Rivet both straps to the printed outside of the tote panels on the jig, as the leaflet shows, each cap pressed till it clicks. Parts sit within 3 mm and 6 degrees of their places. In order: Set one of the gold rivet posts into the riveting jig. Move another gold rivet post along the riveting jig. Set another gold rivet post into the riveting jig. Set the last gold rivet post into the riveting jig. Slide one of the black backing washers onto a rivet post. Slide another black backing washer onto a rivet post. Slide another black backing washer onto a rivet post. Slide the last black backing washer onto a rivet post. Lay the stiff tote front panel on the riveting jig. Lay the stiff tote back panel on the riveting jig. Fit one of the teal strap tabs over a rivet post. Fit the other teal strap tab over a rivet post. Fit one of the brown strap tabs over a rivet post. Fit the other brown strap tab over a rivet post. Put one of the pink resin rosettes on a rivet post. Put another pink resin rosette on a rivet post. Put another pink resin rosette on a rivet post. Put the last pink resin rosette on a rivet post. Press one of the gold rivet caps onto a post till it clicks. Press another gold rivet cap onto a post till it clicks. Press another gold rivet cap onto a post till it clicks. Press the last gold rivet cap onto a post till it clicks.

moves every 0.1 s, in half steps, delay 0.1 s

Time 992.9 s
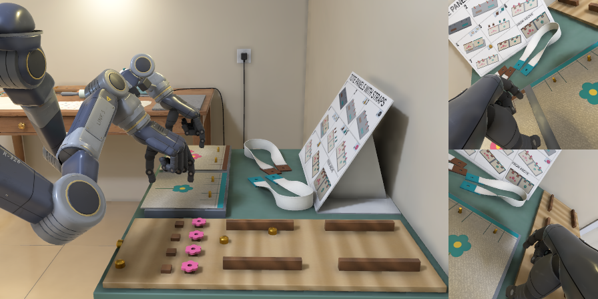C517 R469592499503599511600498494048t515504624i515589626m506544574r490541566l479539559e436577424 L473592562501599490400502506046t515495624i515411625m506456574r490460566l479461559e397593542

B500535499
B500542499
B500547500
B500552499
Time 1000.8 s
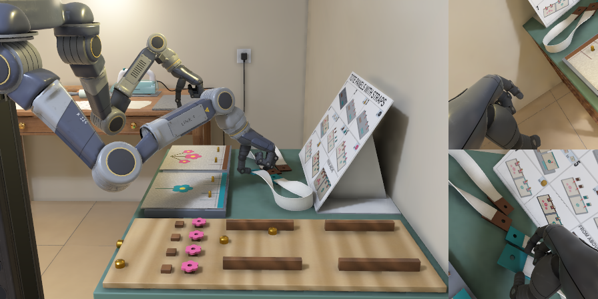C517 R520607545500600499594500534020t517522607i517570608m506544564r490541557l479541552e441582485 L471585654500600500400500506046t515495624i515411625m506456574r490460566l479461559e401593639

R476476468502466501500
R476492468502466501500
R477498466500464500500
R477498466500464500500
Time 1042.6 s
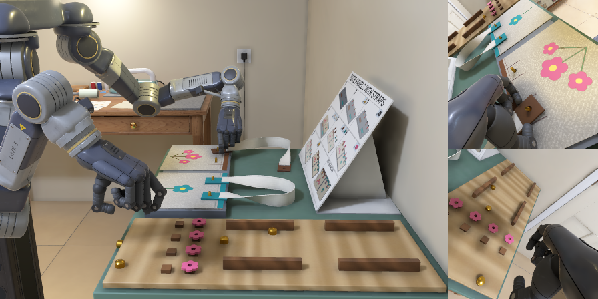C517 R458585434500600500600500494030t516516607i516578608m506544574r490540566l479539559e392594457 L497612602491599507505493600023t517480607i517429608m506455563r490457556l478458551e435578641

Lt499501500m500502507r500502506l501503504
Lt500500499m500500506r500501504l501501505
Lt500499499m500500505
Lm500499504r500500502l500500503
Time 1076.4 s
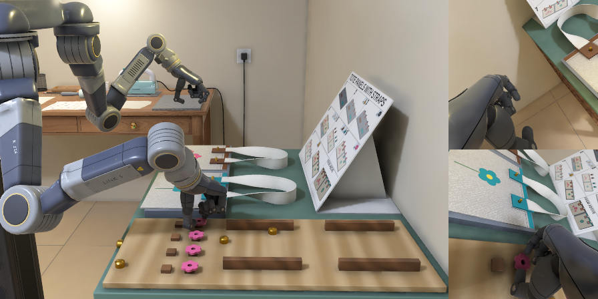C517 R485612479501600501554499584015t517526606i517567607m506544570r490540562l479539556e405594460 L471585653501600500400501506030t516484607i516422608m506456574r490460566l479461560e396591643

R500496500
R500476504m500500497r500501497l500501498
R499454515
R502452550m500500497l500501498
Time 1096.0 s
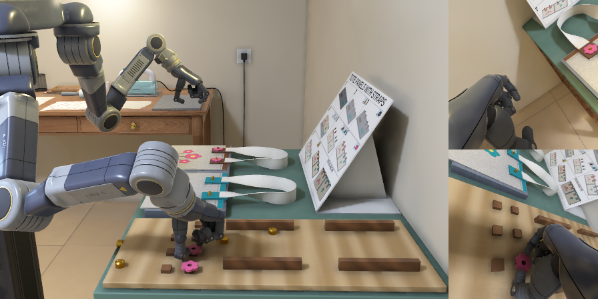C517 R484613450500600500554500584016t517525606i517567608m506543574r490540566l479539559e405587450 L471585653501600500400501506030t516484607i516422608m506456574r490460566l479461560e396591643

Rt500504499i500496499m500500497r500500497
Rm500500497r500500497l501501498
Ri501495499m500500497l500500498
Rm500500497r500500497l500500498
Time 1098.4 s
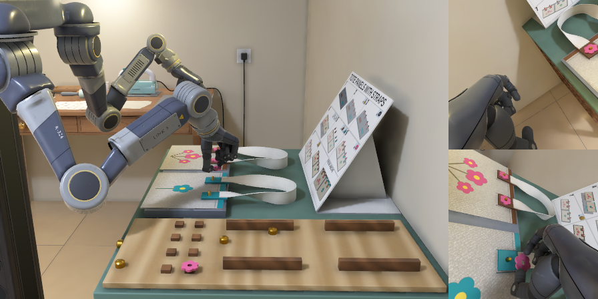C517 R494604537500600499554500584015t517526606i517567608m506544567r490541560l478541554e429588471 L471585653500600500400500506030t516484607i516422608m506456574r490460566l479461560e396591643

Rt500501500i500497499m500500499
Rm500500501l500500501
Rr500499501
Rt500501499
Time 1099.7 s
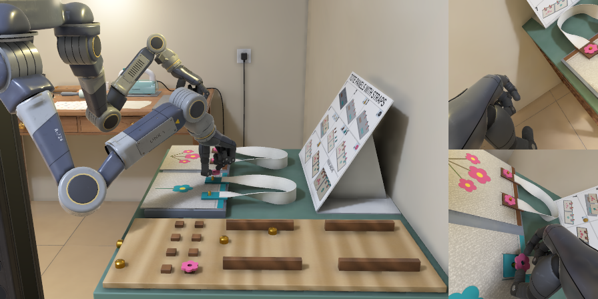C517 R492607539505600498554499584015t517526607i517567608m506544567r490541560l478541554e425591472 L471585653500600500400500506030t516484607i516422608m506456574r490460566l479461560e396591643

R498512499
R499512497
R499510497
R498508499
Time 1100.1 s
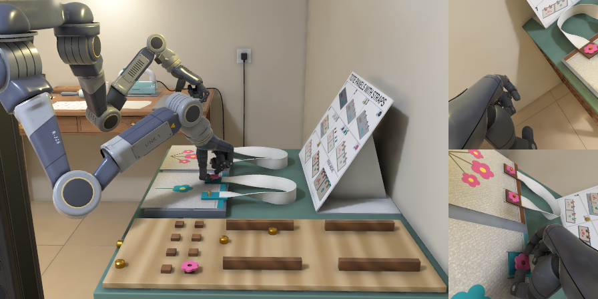C517 R492610539506600497555499584015t517526607i517567608m506544567r490541560l478541554e423592473 L471585653500600500400500506030t516484607i516422608m506456574r490460566l479461560e396591643

Ri500499500
Rt500499500i500501500
Rt500497500i500502500
Rt500496501i500504500
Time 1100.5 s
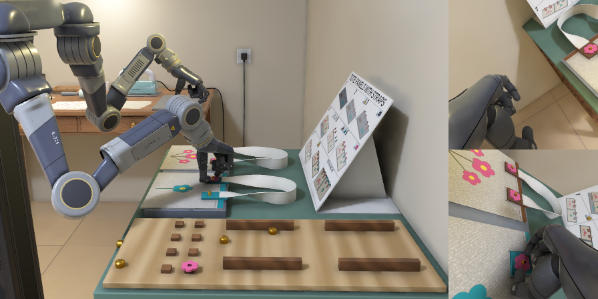C517 R492611539506600497555499584015t517526607i517567608m506544567r490541560l478541554e423593473 L471585653501600500400501506030t516484607i516422608m506456574r490460566l479461560e396591643

Rt499497500i499504500m500499503r500500502l500500502
Rm500499505r500500503l501498503
Rm500500505r500501503
Rr500500502l501499503
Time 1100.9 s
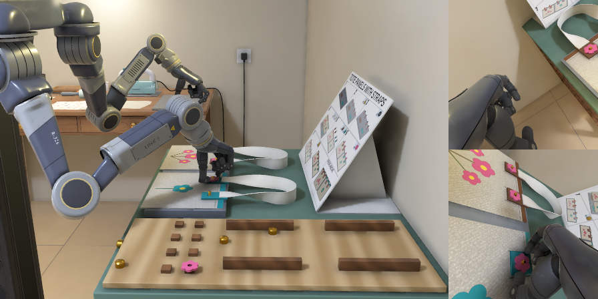C517 R492611539506600497555499584021t517522607i517571608m506543570r490541562l478540556e423593473 L471585653500600500400501506030t516484607i516422608m506456574r490460566l479461560e396591643

Rm500500502r500500502l500500502
hold
Rr500499501l500500501
Rr500499501
R497496496
R496478489r500500501
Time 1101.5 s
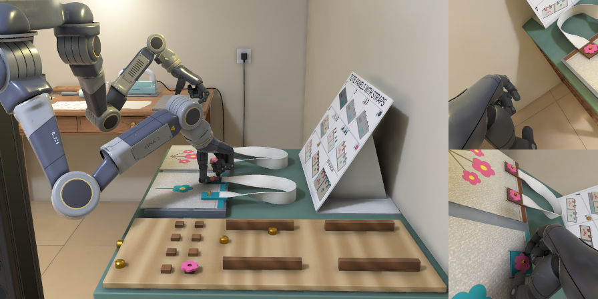C517 R491611539506600497555499584021t516522607i517572608m506543574r490540565l479539560e423593473 L471585653500600500400500506030t516484607i516422608m506456574r490460566l479461560e396591643

R495460475t500501500
R492462440502500501500e494492472
R488476407e473498464
R486488393501500503500
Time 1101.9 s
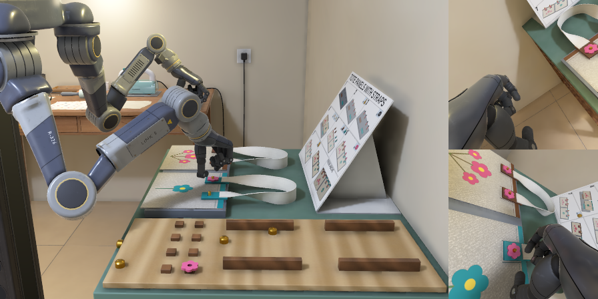C517 R491604529506600497555499584020t516522607i517572608m506543574r490540566l479539560e422592469 L471586653500600500400500506030t516484607i516422608m506456574r490460566l479461560e396591643

R487494391
R490498390501500503500
R490500390
R490500390501500503500
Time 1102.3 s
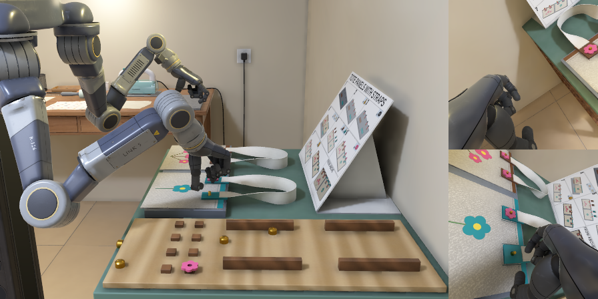C517 R489603508505600498555499584020t517522607i517572608m506543574r490540566l479539560e413593463 L471585653501600500400501506030t516484607i516422608m506456574r490460566l479461560e396591643

R489500392
R489498392501500503500e486484466
R490498390e488480461
R490500390499500502500
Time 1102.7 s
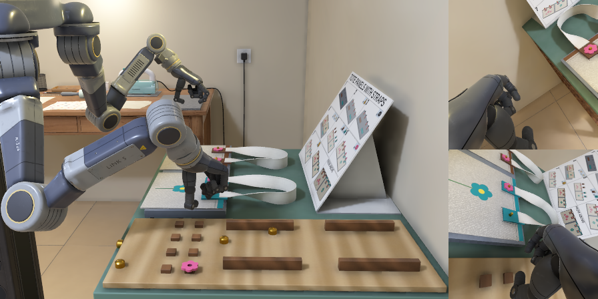C517 R487603484503600499555499584020t516522607i517572608m506543574r490540566l479539560e408591458 L471585653501600500400501506030t516484607i516422608m506456574r490460566l479461560e396591643

R489500392501500503500
R489500392
R491500393499500502500
R491502393499500502500
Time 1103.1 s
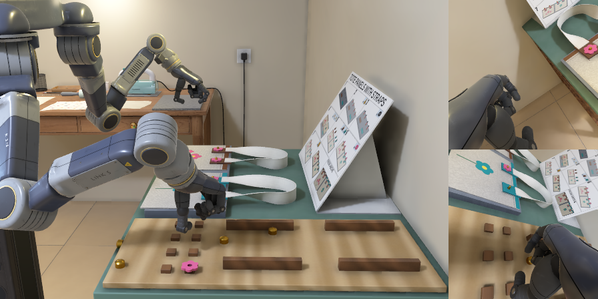C517 R485603456502600500555499584020t516522607i517572608m506543574r490540566l479539560e407587450 L471585653501600500400501506030t516484607i516422608m506456574r490460566l479461560e396591643

R490506399
R491514424499500502500
R494520454
R498514481
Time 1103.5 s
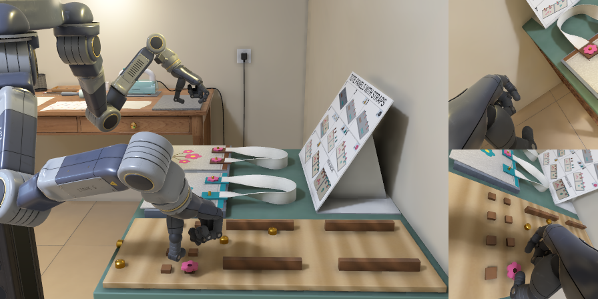C517 R483606437500600500554500584020t516522607i517572608m506543574r490540566l479539560e407581444 L471585653501600500400501506030t516484607i516422608m506456574r490460566l479461560e396591643

R499504497
hold
hold
hold
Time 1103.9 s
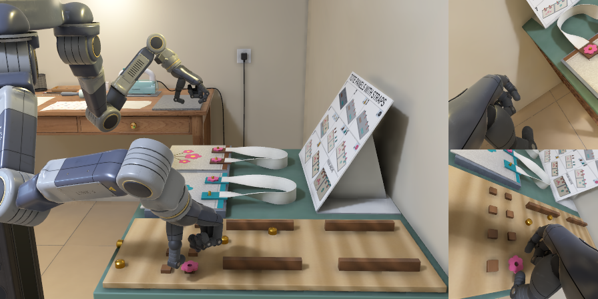C517 R483607435500600500554500584020t516522607i517572608m506543574r490540566l479539560e408580443 L471585653501600500400501506030t516484607i516422608m506456574r490460566l479461560e396591643

hold
hold
R498498504
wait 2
R498500499
Re496494494
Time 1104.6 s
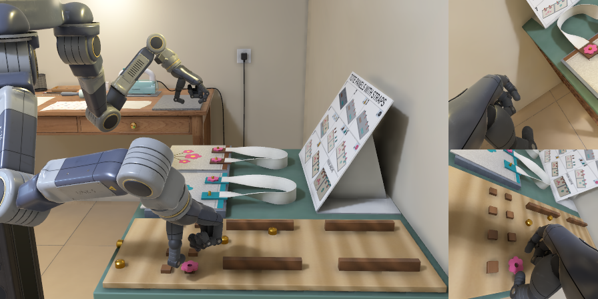C517 R483607436500600500554500584020t516522607i517572608m506543574r490540566l479539560e408580443 L471585653501600500400500506030t516484607i516422608m506456574r490460566l479461560e396591643

hold
hold
R497510501
R497520501
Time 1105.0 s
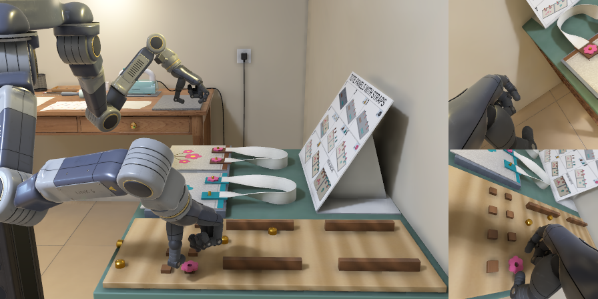C517 R483607435500600500554500584020t516522607i517572608m506543574r490540566l479539560e407580442 L471585653501600500400500506030t516484607i516422608m506456574r490460566l479461560e396591643

R497522501
R497520501
R497512501
hold
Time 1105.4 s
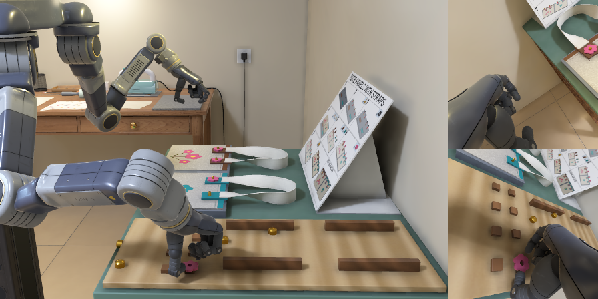C517 R483612436500600500554500584020t516522607i517572608m506543574r490540566l479539560e406581444 L471585653500600500400500506030t516484607i516422608m506456574r490460566l479461560e396591643

hold
Rt501505500i501495500
hold
R500498500i501495500
Rt500498500i500499500
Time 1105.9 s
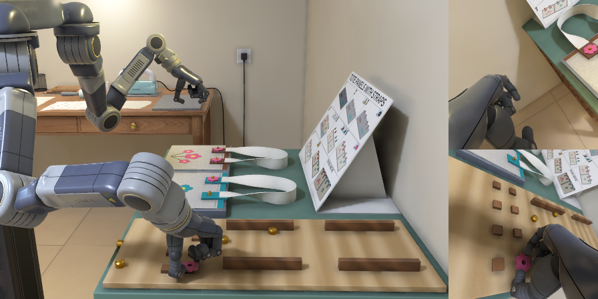C517 R483612436500600500554500584015t517526607i517568608m506543574r490540566l479539560e406582444 L471585653501600500400500506030t516484607i516422608m506456574r490460566l479461560e396591643

Rt499500499i500497499m500500499r500500499l500500499
Rt500502498i501496498m500500497r500500497l501500497
hold
Rt501504499i501495499m500500497r500500497l501500497
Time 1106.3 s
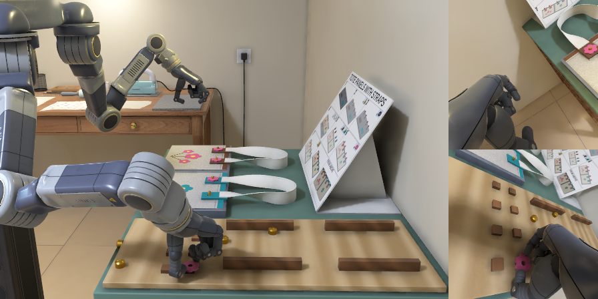C517 R483612436500600500554500584015t517525606i517567608m506543573r490540565l478539559e406581444 L471585653501600500400500506030t516484607i516422608m506456574r490460566l479461560e396591643

Rm500500497r500500497l500500497
Rt500502499i500496499m500500497
Ri500497499m500500497r500501498l500501499
R499488502m500500499
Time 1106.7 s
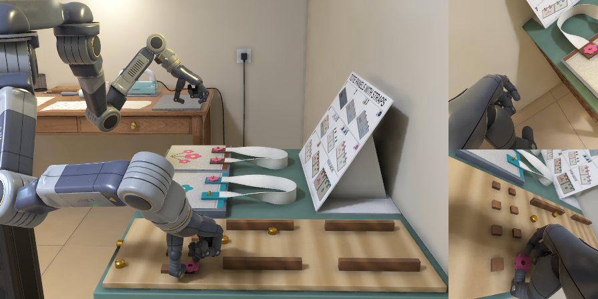C517 R483612436500600500554500584015t518525607i518567608m506544569r490540561l479539555e406581444 L471585653501600500400501506030t516484607i516422608m506456574r490460566l479461560e396591643

R499468506
R501454525
R506454559
R509468585
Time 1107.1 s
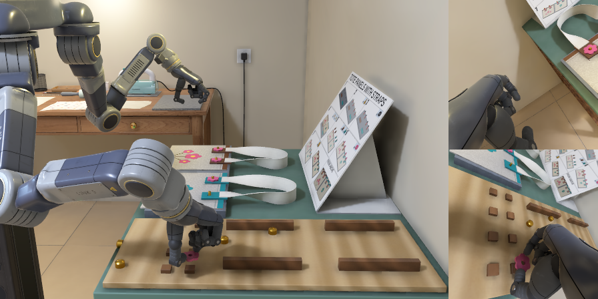C517 R483606438500600500555500584015t518526607i517567608m506544567r490541560l479540555e407581443 L471585653500600500400500506030t516484607i516422608m506456574r490460566l479461560e396591643

R511482595
R512492597
R512498597e508518524
R512498597e509514522
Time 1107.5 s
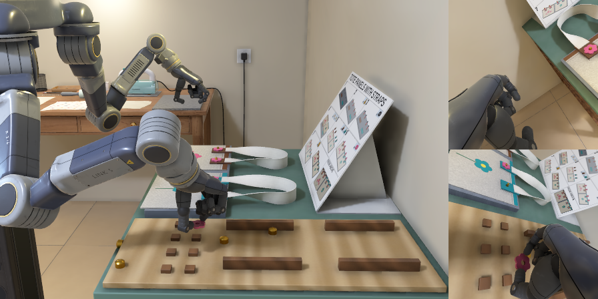C517 R486602458500600499555500584015t518526607i517567608m506544567r490541560l479540555e409585449 L471585653500600500400500506030t516484607i516422608m506456574r490460566l479461560e396591643

R510498597e512514526
R509500598e516514526
R512500597e519510525
R512500597e521506524
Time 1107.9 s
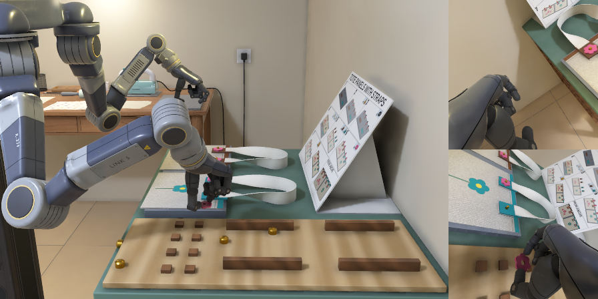C517 R488602480500600499555501584015t518526607i517567608m506544567r490541560l479540555e411589455 L471585653500600500400500506030t516484607i516422608m506456574r490460566l479461560e396591643

R510500597
R511502595
R511502595
R508508578
